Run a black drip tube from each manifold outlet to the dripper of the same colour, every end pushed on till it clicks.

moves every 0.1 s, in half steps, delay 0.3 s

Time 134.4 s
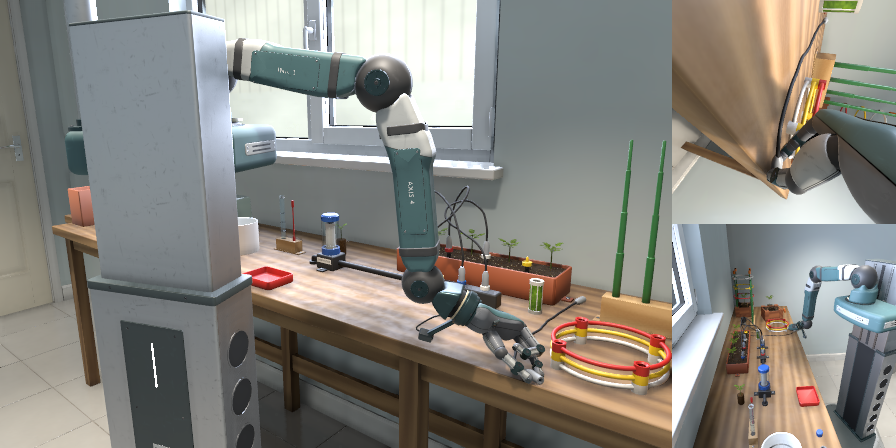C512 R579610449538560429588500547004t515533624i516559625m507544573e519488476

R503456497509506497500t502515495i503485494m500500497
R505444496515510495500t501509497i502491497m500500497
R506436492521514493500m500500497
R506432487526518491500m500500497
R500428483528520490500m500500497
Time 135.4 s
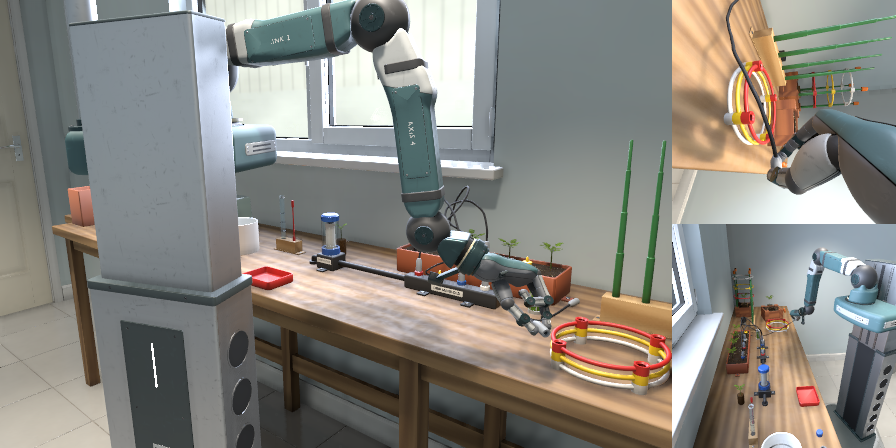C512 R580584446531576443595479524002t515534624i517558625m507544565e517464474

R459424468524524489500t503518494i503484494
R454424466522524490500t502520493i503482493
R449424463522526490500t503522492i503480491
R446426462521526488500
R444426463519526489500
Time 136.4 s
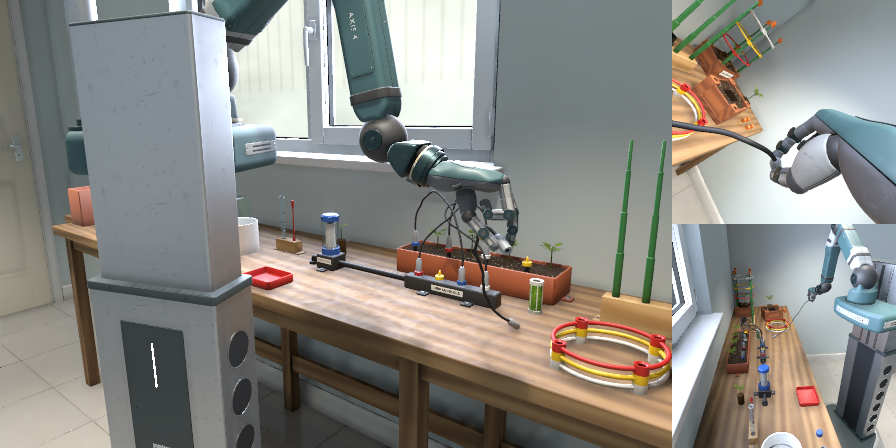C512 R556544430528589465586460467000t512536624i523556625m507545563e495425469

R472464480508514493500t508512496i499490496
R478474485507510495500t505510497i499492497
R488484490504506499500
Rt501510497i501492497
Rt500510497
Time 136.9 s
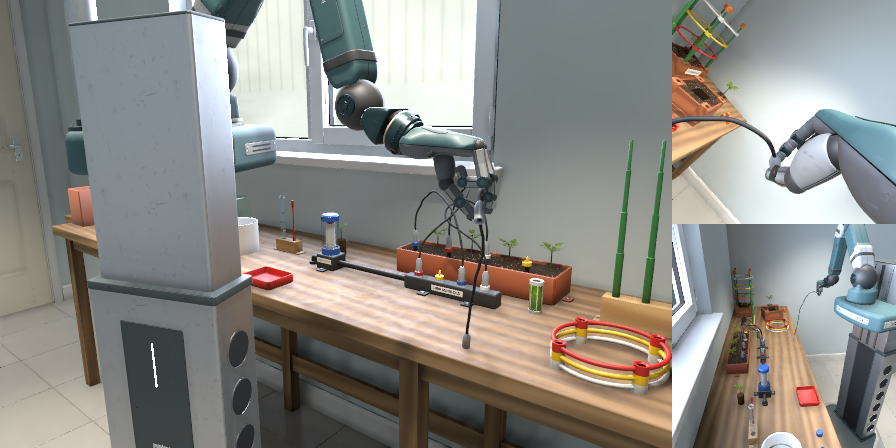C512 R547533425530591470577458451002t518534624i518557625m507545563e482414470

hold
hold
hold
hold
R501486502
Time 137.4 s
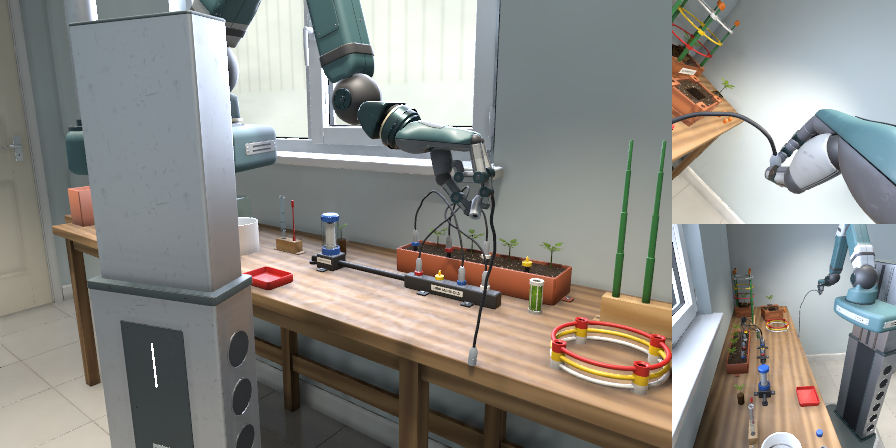C512 R545531423530591471575459448003t518534624i516558625m507545563e480412471

R502470499503502497500
R515464495508504493500
R529472492511506490500t499510497
R541500507518508485500
R544528529524506483500
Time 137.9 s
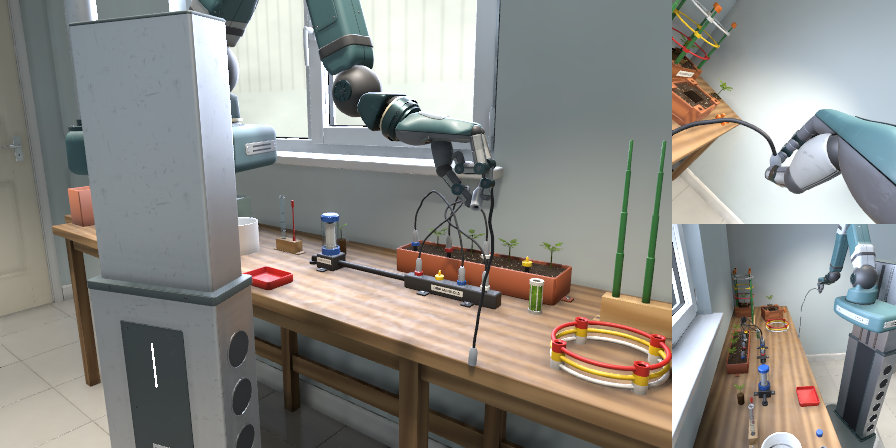C512 R546528423530591471574459448003t518534624i516558625m507545563e479410472

R527548558521502486500
R505556579515496488500
R490558591512492492500
R482558593509490495500
R478558593507488495500
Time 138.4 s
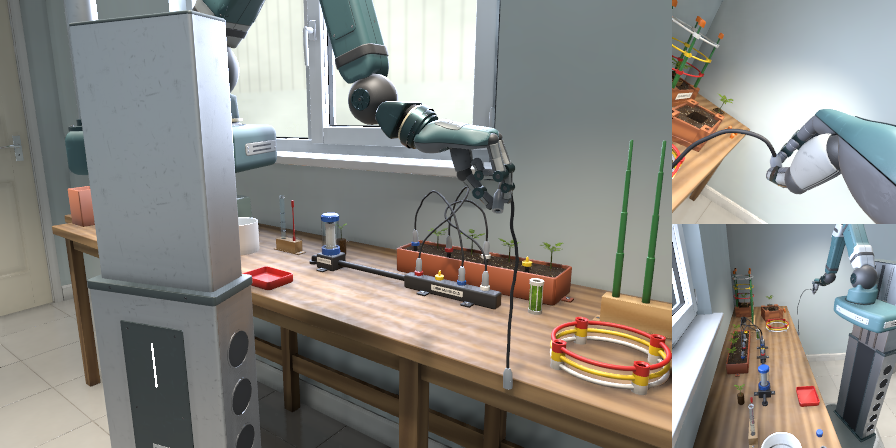C512 R555531431541590486567460437003t516534624i516558625m507545563e483413473

R476556594505488496500
R476554594506486498500i501491497
R479554595508486497500
R479554597509486497500
R479554597511486496500
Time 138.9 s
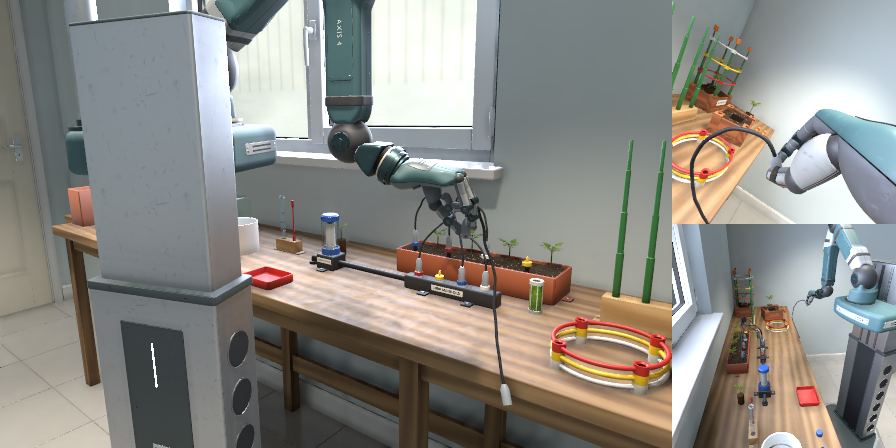C512 R549547456546589496571461441003t516534624i516558625m507545563e496423474

R481552596513486495500
R483550595515486495500
R486548598520486495500
R489548600524488496500t501511497i501490497
R493546600528488496500t501510497i501491497
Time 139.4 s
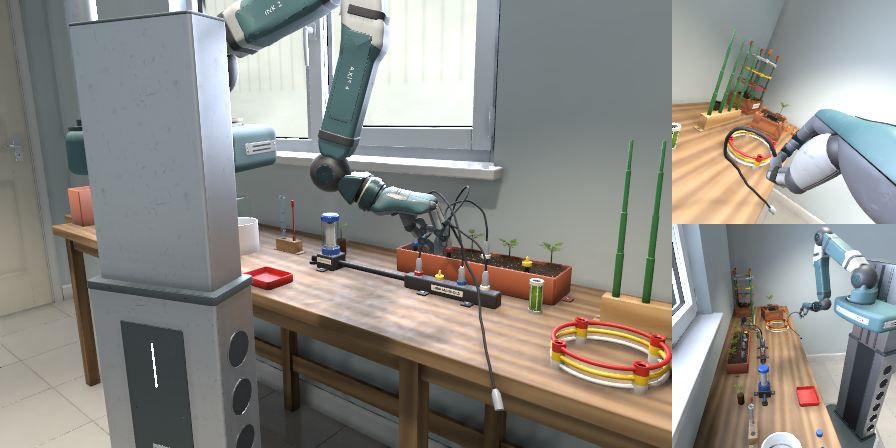C512 R543561482549587510576463447003t516534624i516558625m507545563e511439482

R498542601531488497500t501511497i502489497
R509538601529488498500t501509497i502490497
R519534600525486499500t501512496i502488496
R528530601522484501500t501514496i502486495
R536528600518484502500t501516495i502484494
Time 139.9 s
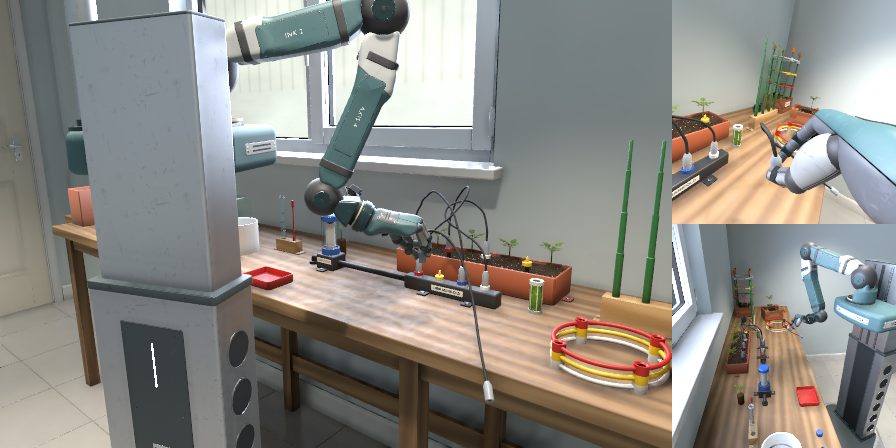C512 R541573509549579536581473448003t516534624i516558625m507545563e521456499

R543522597511484502500t501518494i503482493
R548520593507484502500t502520492i504480491
R547516583504486501500t502521492i504479491
R545514571504488501500t501521492
R537518555503492501500
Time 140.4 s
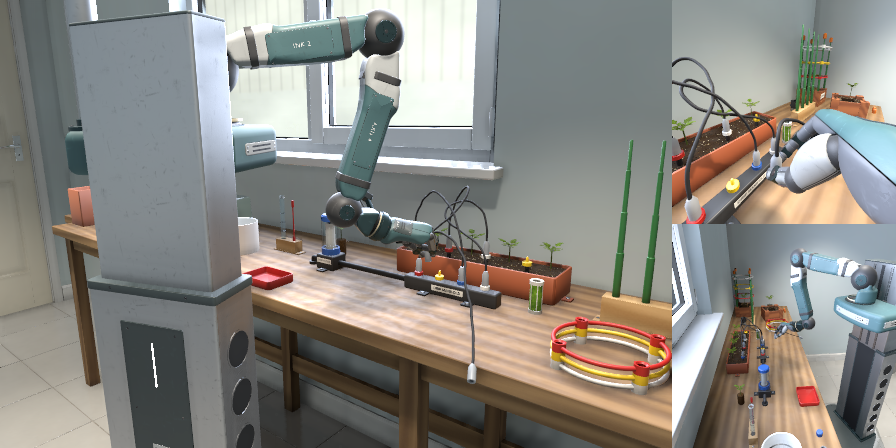C512 R551581536542572555588482457002t517534624i516557625m507545563e521463519

R526526537502494499500
R514530521
R505528507t501518494i503482493
R500518500501500502500t501511497i502489496
Rt500509497i501491497
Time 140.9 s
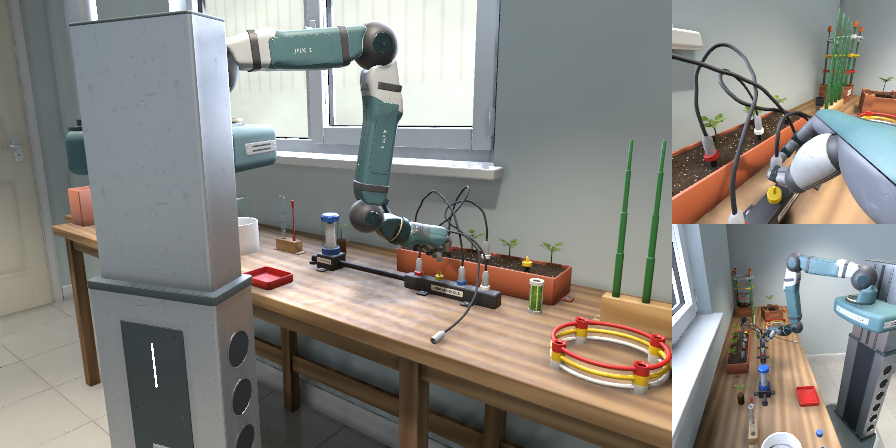C512 R560587552536571561592484464002t516534624i516557625m507545563e519467529

R499500498500500500500
hold
R500500500
hold
hold
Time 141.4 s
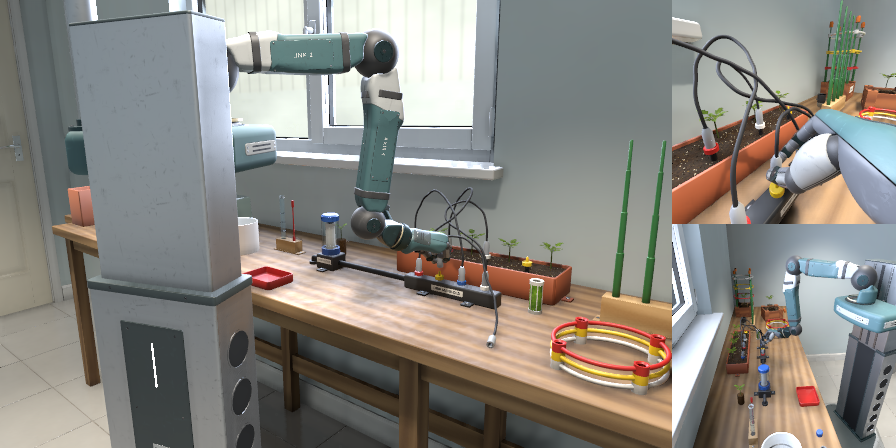C512 R560590552536571561592484464003t516534624i516558625m507545563e520471530

R500504500496498506500
R503508501490496512500
R503512501490496512500
R503514501
R500516500
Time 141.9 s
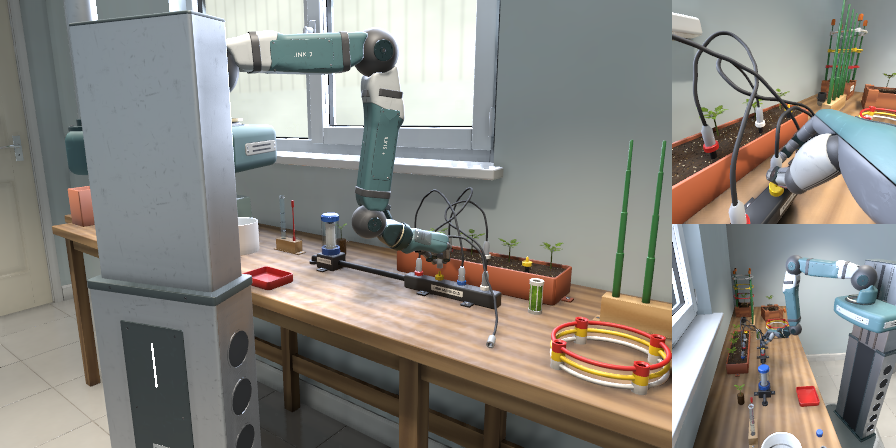C512 R560591552534573559593486465003t516534624i516557625m507545563e520471530

R500516500
R500512500t500511497i502489496
Rt500513496i503487495
R500506500t500516495i503485494
Rt500518494i503483493
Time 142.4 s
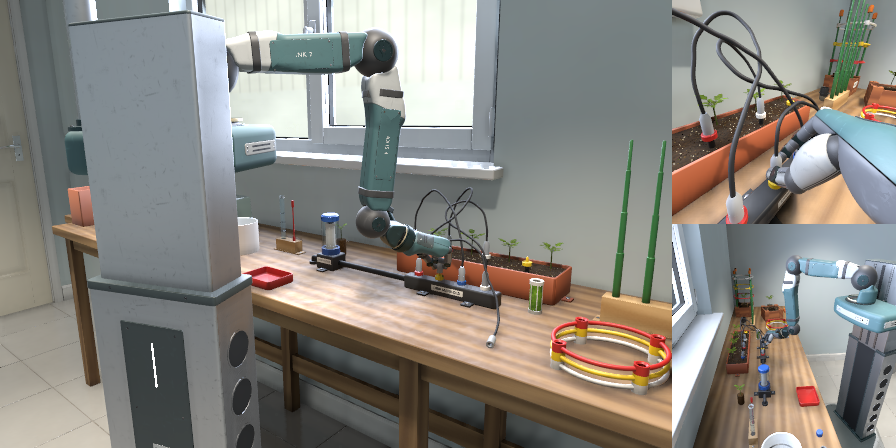C512 R561594552530576557594488467003t517534624i516558625m507545563e520471530

Rt500521493i502481492
Rt500522492i502480491
hold
Rt500511496i501490496
R505496502t501500500i491501500
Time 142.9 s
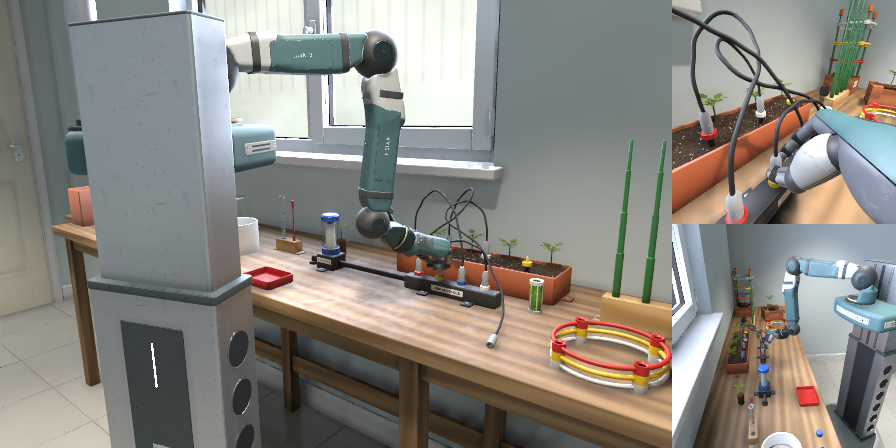C512 R561594552530576557594488467002t517534624i516557625m507545563e520471530

R507492502500500500500t502498500i490505500
R504492501501502502500t503497500i496505500
R501486502504502505500
R499478503505504509500i499502500
R501478502505504507500
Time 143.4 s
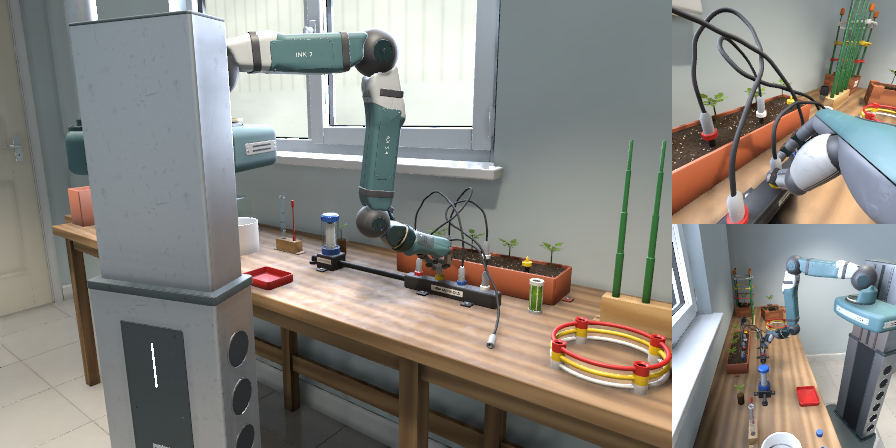C512 R561594552529577557594489467006t515531625i517558625m507545563e520471530

Rt500501500i500501500m500500501
Rt499500500i500502500m500499505
Rt498500500m500499504
Rm499499507
Rt499505500i500498501m499500508
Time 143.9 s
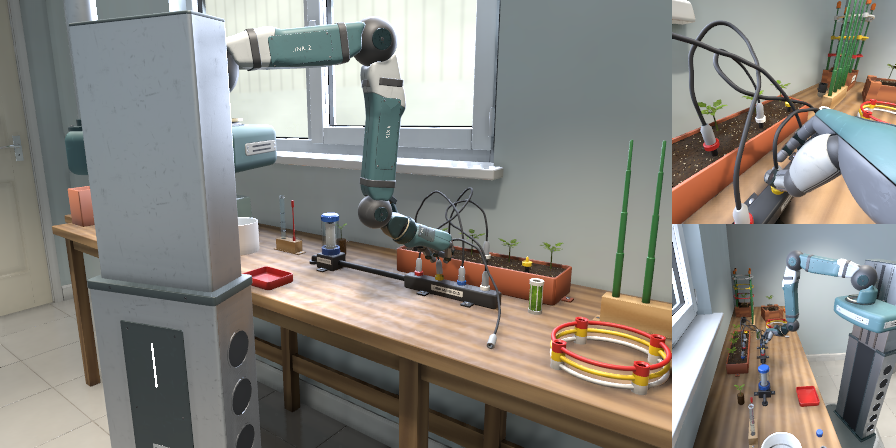C512 R561590553527576559593494464008t517530624i516561625m507545563e519465530

hold
Rt500505500i500496500
Rt499499500i500494500
Ri500494500
Ri500495500
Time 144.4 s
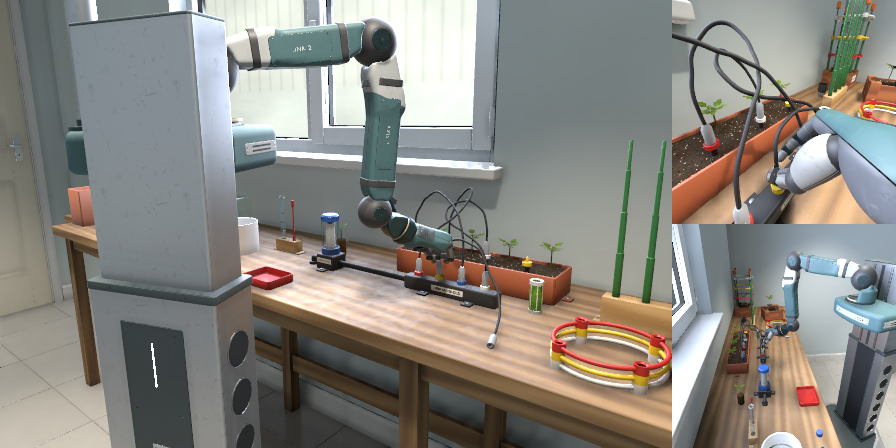C512 R561590553527576559593494464004t516533625i516561626m506544574e519465530

Rt500499500i501494500
Rt501510498i502491497m500500499
Rt502516495i503486494m500500497
Rt501514496i501490495
Rt501514496i501488496m500500497
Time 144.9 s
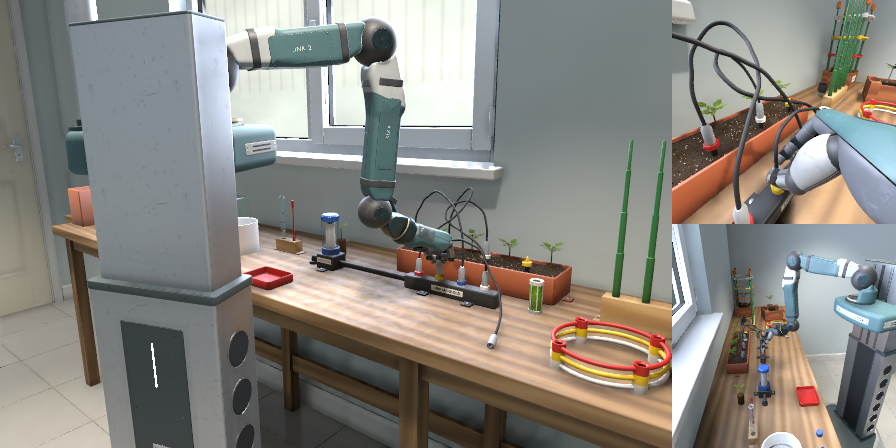C512 R561590553527576559593494464003t515531625i516554626m506544574e519465530

Rt501514496i501488495m500500497
Ri502487495m500500497
Rt502515495i503486494m500500497
Rm500500497
Rt502516495i503485494m500500497
R502500495500502500500t501517495m500500497
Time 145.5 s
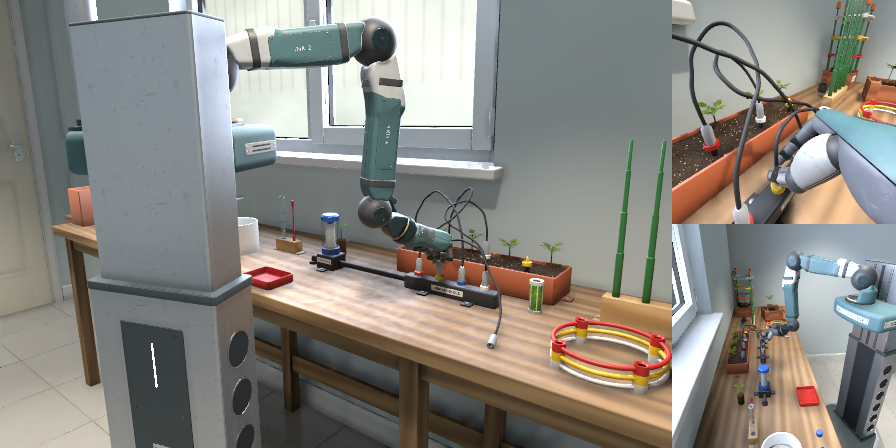C512 R561590553527576559593494464000t515534624i516553625m506544569e519465530

R504502494t501517494i501484493m500500497
R503508497t501518494
R502514499t501520493i501481492m500501498
R500520500t502523491i504479490
R500524500t501525490i504476488
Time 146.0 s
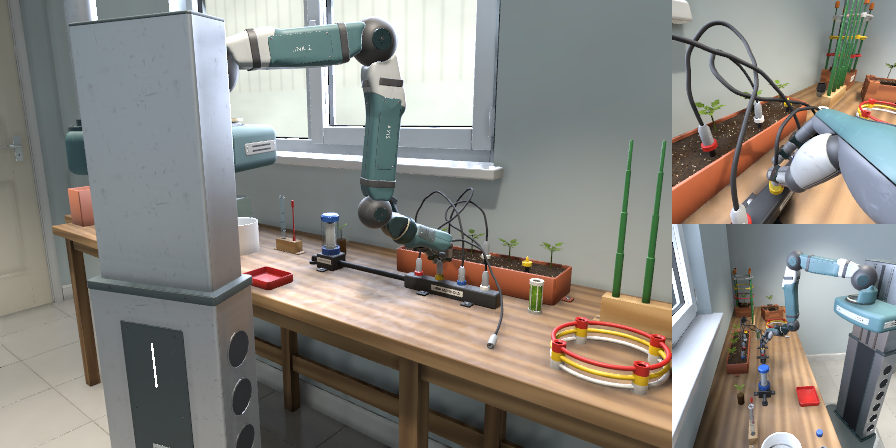C512 R561590552528576559593495463000t516535624i518553626m506544565e519465529

R499526498t500526489i503474487
R499522498
hold
hold
R497520499
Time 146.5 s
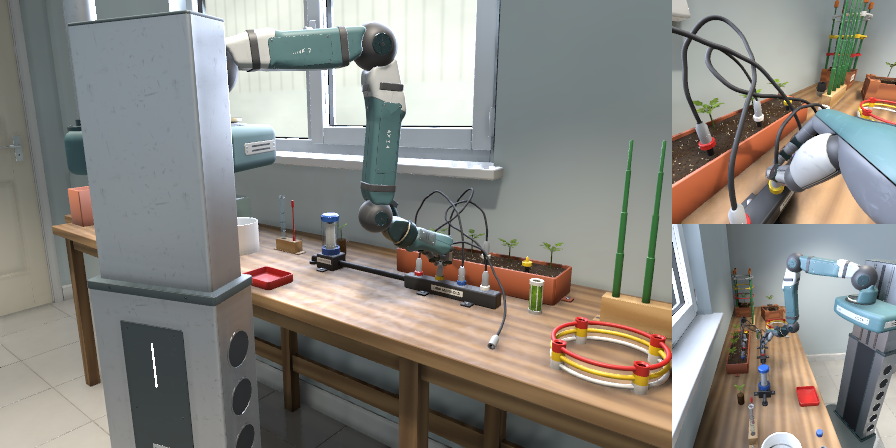C512 R561592552529575559593494463000t518535624i517553625m506545563e519468529

hold
R498514501
R498508501
R498504501t499518493i503483492m500500502
R498500501499500503500t498503498i500500498m500499505
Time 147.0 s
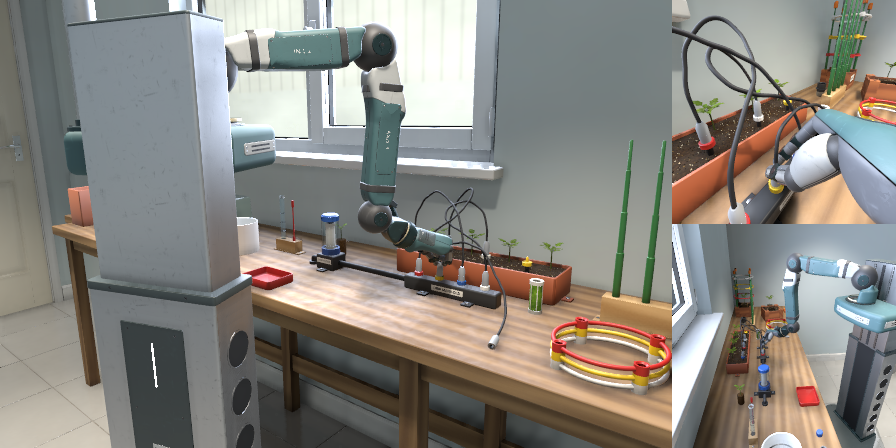C512 R561592552529575559593494463000t518535624i517553626m506545563e520468529

Rt498492500i499512500m500497508
Rt498491500i499514500m500499509
Rt498490500i499514500m500500506
Rt499495500i499506500
Rt499499500m500500502
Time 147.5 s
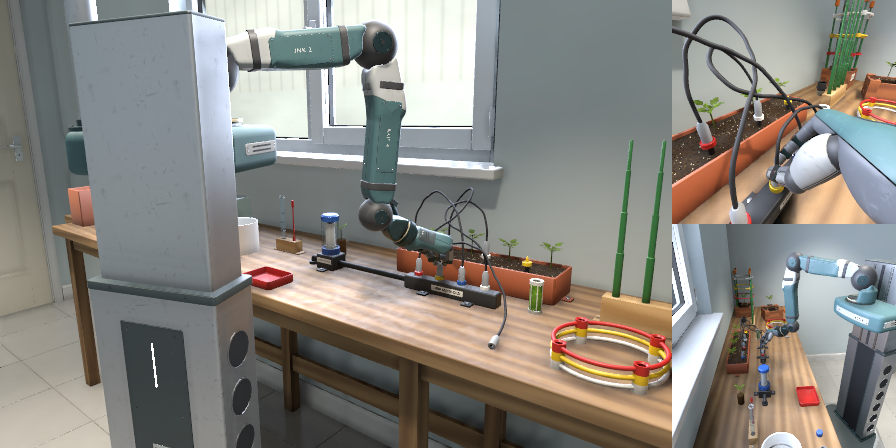C512 R561592552528576559593495463001t517534624i516556625m506544567e519467529

Rt500501500i500499500m500500501
R499498498
R493490486500502500500i500499500
R487480471500506500500
R484476455500508500500
R487478439496510501500
